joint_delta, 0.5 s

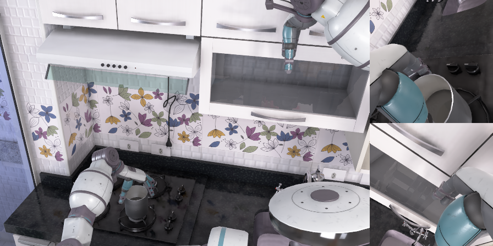R joints 161 13 -80 70 -77 109 -119, 502 84 872, 0 0 -100, 100 0 0, 119, tips 21 -14 152, 30 130 154, 6 130 155. L joints 20 71 10 89 100 -82 -54, 564 629 164, 0 1 -100, -62 79 1, 119, tips 22 12 152, 31 -127 154, 5 -127 155. Torso joints 530. Camera -618 158 1265, 85 18 -50, 22 -98 1

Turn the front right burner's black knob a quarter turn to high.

L503503501501502496503498t500499501i499500500m500499500
